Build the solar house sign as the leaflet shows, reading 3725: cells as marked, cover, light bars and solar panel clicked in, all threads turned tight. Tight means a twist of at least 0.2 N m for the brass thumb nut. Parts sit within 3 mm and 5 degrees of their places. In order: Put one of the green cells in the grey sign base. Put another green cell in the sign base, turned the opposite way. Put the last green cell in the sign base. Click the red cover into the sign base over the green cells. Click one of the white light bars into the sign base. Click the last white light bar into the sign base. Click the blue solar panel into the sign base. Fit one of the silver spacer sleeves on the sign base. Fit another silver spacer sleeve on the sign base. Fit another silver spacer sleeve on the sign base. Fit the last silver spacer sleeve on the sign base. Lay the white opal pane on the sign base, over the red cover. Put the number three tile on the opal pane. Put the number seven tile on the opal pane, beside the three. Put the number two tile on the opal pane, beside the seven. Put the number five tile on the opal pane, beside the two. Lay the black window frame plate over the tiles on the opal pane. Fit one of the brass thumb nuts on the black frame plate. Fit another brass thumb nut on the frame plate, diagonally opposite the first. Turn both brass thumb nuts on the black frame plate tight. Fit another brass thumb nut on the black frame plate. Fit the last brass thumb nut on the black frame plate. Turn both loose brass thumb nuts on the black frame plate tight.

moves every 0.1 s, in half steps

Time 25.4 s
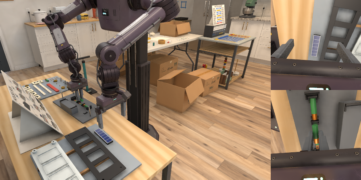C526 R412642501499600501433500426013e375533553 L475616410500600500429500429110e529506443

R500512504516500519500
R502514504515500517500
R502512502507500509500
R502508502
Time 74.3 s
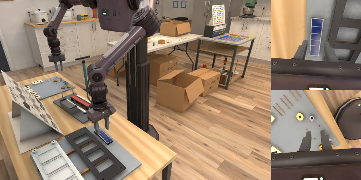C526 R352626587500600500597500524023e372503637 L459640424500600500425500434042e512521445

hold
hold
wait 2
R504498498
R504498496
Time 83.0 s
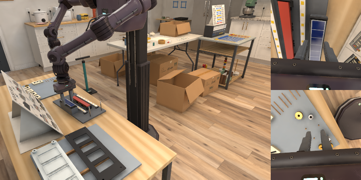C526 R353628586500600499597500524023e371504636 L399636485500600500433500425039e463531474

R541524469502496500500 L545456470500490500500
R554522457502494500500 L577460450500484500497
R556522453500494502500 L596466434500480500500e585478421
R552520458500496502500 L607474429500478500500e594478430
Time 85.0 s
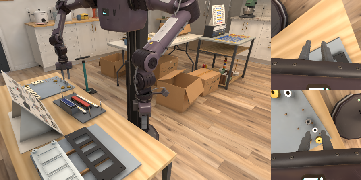C526 R367637574500600500596500529026e367513627 L510622408500600501509501400026e552509452

L607504429498476498500
L602506433498478500500
L590506440500482500500
L573506450500486500500
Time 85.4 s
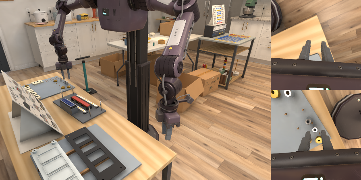C526 R367636574500600500596500529026e367513627 L531624393500600501525501403026e552511452

L549508466498490500500
L532510481
L517506491
hold
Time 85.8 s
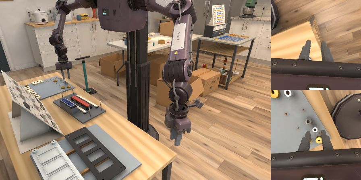C526 R367636574500600500596500529026e367513627 L537626389500600500528500404026e548514451

hold
hold
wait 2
R498500502 L498498504
R498500504
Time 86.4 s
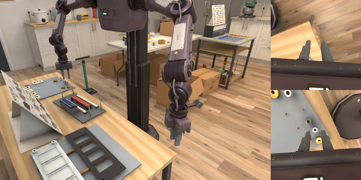C526 R367637574500600500596500529026e367513627 L537626389500600500528500404026e548514451

L498498504
hold
hold
R500500502
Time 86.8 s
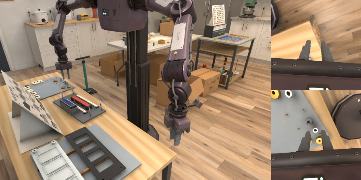C526 R367637574500600500596500529026e367513628 L537626389500600500528500404026e548514451

R500512502
R500530500
R498542502e490522471
R498544500
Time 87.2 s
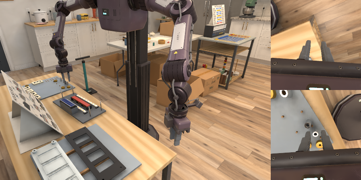C526 R367644574500600500596500529026e366516624 L537626389500600500528500404026e548514451

R498530500
R504514504
hold
hold
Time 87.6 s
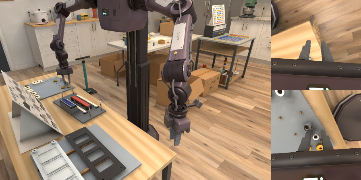C526 R367647574500600500596500529026e365519622 L537626389500600500528500404026e549514451

R500498502500500500474
hold
hold
hold
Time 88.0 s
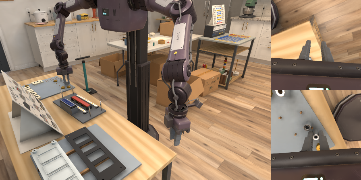C526 R367646574500600500596500529014e365518622 L537626389500600500528500404026e548514451

hold
hold
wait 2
R500480502
R500458498500498500500
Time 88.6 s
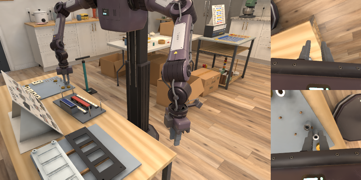C526 R367645574500600500596500529014e366518623 L537626389500600500528500404026e548514451

R504434482500488500500
R509420461500478500500
R514424431502472500500
R518436405502468500500
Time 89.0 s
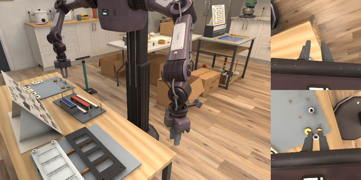C526 R368629565500600500591500542014e365513624 L537626389500600500528500404026e548514451

R520452389500468500500
R522468383500468500500
R524482384500468500500e477526390
R524490388500470500500e486524386
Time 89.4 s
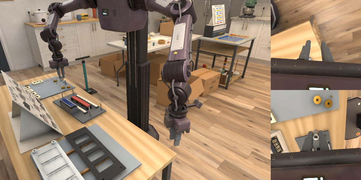C526 R373622539500600500577500563014e360519605 L537626389500600500528500404026e548514451

R519500401500474500500
R517508421500480500500
R510512449498486500500
R506516472498492500500
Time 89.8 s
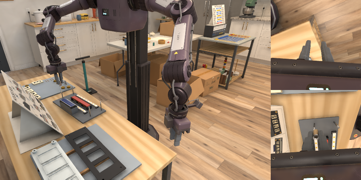C526 R376623521500600500566500575014e360524587 L537626389500600500528500404026e549514451

R503512490
R500502498
hold
hold
hold
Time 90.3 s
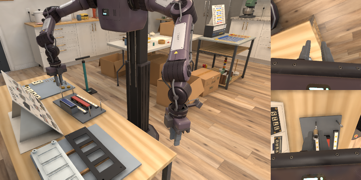C526 R377625519500600500565500576014e360525585 L537626389500600500528500404026e549514451

R500512504500498500500
R500526504
R500526504
R500520502
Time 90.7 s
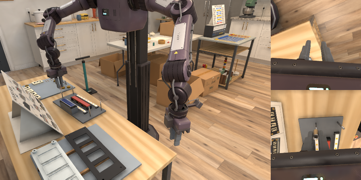C526 R377629520500600500565500576014e361526584 L537626389500600500528500404026e549514451

R500518502
R502516502
hold
R500502504
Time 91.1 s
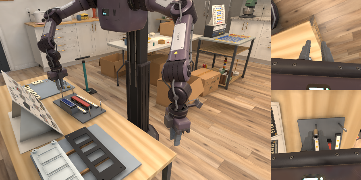C526 R377632519500600500565500576014e362528584 L537626389500600500528500404026e549514451

hold
hold
R502518502
R502538502
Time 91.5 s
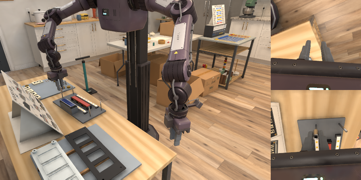C526 R377634520500600500565500576014e362529583 L537626389500600500528500404026e549514451

R500548502
R500548502
R500542502
R500530502
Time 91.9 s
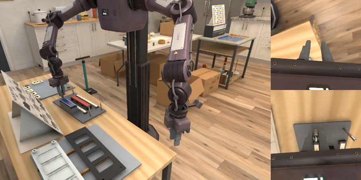C526 R377644520500600500565500576014e364533581 L537626389500600500528500404026e549514451

R500516502
hold
hold
hold
R500500502500500500510
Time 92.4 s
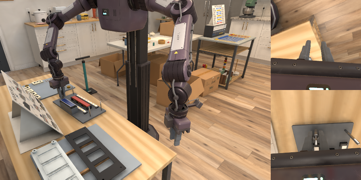C526 R377646520500600500565500576014e365534580 L537626389500600500528500404026e549514451

R500500502500500500509
hold
hold
R500500504
hold
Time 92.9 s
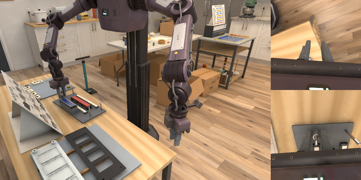C526 R377646520500600500565500576023e365534580 L537626389500600500528500404026e549514451

hold
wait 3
R500478502500502500500
R499452506e487476507
R494424518500508500500e478460524
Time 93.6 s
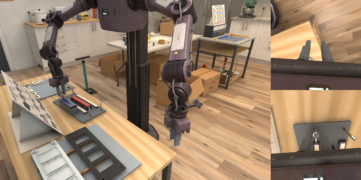C526 R377641520500600500565500576023e364532582 L537626389500600500528500404026e549514451

R491406535500514500500 Le490498495
R484404563500516500500
R476414590500516500503
R470438612500518500500
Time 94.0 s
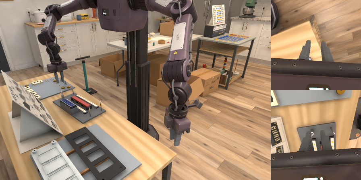C526 R373621532499600500573500568023e359520598 L537626389500600500528500404026e548513451

R467460622500518498500
R467486628500518498500
R467506626500518500500
R468532620500518500500
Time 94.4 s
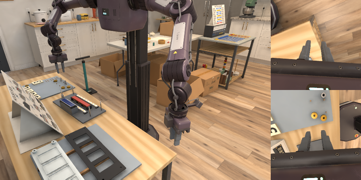C526 R366617559500600500582500557026e364510624 L537626389500600500528500404026e548513450

R471552608500516500500
R479566582500514500500
R485570555500512500500
R491560529500508500500
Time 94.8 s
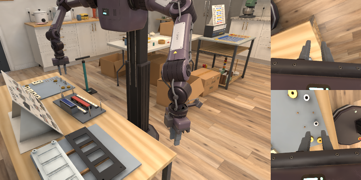C526 R361631577500600500588500547026e368509631 L537626389500600500528500404026e548513450

R499542512500506500500
R502520504
hold
hold
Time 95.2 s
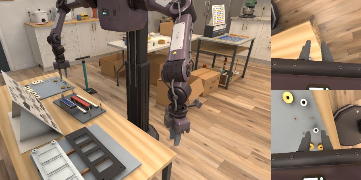C526 R361637579500600500589500545026e367511629 L537626389500600500528500404026e548513450

hold
R500500502
R500512500
R500530500
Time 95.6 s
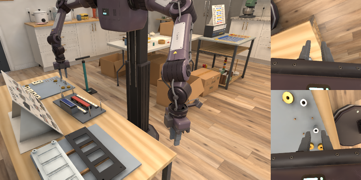C526 R361638579500600500589500545026e367512629 L537626389500600500528500404026e548513450

R500542502
R500542502
R502530502
R500512502
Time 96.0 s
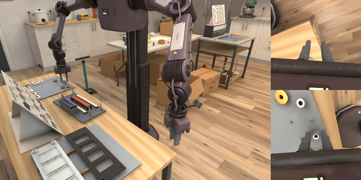C526 R361646579500600500589500545026e366517625 L537626389500600500528500404026e548513450

R500502502
hold
R502500502500500500474
hold
hold
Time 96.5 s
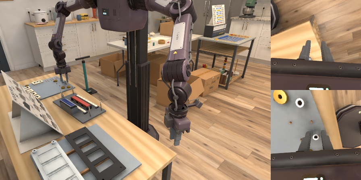C526 R361647579500600500589500545025e366517625 L537626389500600500528500404026e548513450

hold
hold
hold
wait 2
R500480502
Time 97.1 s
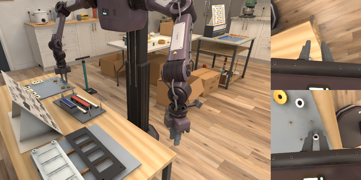C526 R361647579500600500589500545014e366517625 L537626389500600500528500404026e548513450

R502458498500496500500
R509436487500486500500
R523422470500472500500
R539422445500464500500
